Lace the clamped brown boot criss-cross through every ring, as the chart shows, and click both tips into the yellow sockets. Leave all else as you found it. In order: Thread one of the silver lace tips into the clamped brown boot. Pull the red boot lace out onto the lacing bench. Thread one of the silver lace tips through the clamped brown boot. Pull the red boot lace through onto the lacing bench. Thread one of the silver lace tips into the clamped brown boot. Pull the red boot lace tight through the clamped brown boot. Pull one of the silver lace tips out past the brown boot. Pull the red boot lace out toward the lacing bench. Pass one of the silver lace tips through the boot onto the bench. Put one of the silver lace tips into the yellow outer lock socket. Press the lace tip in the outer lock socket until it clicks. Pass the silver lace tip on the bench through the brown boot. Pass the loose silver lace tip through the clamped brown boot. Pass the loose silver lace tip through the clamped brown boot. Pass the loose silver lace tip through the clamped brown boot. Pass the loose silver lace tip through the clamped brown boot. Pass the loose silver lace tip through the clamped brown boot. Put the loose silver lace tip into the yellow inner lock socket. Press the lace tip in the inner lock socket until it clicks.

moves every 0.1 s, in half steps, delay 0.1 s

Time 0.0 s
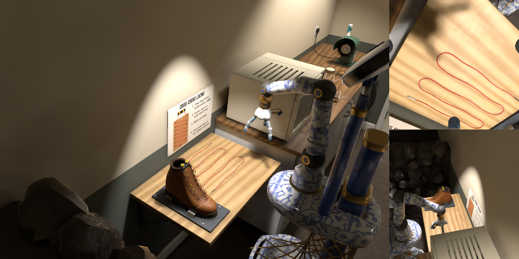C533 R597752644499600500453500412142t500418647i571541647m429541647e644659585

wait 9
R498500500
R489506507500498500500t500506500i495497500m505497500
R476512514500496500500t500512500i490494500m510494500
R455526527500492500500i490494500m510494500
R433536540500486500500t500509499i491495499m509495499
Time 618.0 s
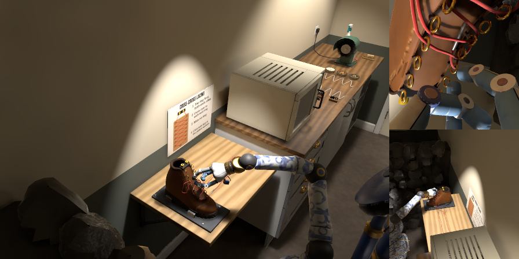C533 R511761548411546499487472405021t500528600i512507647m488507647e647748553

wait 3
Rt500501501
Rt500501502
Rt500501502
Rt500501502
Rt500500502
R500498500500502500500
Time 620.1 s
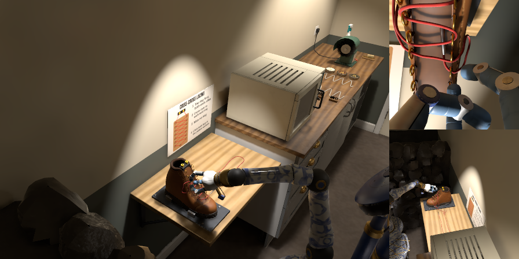C533 R509762542435558550425463445026t500528603i515509647m485509647e631725514

R480510484494556518500
R474514486491554523500
R474514486493550524500e417538503
R477512489495544522500
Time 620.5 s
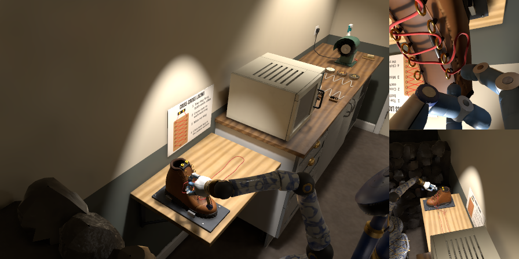C533 R506763540452554569415451480026t500529602i515509647m485509647e615729512

R484510493498532517500
R490506494501518512500
R497502497501508506500
hold
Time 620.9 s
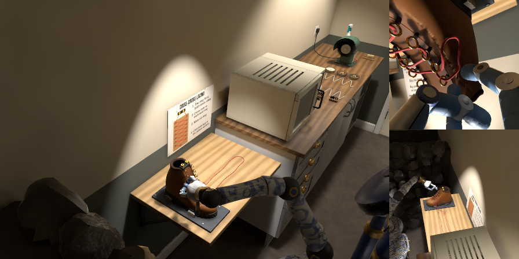C533 R502765538463551578420441501026t500529602i515509647m485509647e604735511

hold
R500500500500500500500
hold
R499500502503498495500
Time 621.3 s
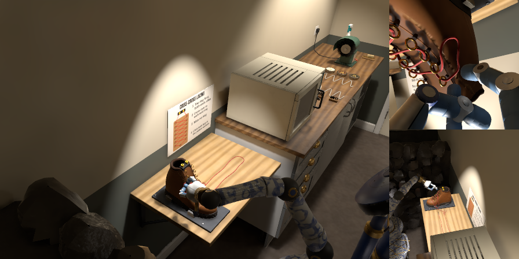C533 R502765538464550578420440502026t500529603i515509647m485509647e603735511

R499500502509496488500
R496500501519492475500
R494500499527490465500
R492502502534488453500
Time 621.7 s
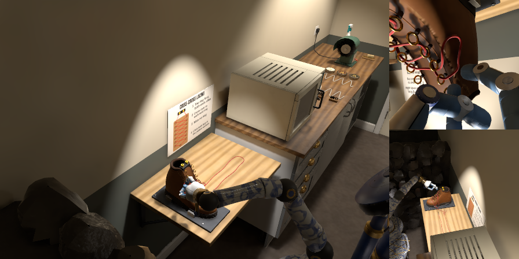C533 R502765538467547582413451493026t500529602i515509647m485509647e601736510

R490502502541486445500
R490502502542486441500
R492502502538490442500
R494502501531492450500e471522490
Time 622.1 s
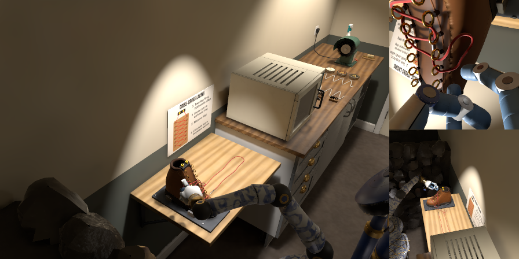C533 R500765539474534590403491476026t500528603i515509647m485509647e595740507

R494502501526494461500
R496502507517498476500
R497506513509500488500
R498506517503500495500
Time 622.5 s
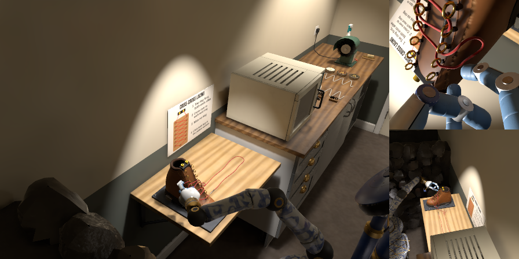C533 R499766540479525594406519474026t500529602i515509647m485509647e590744505

R499504515
R500502510
R501502504
hold
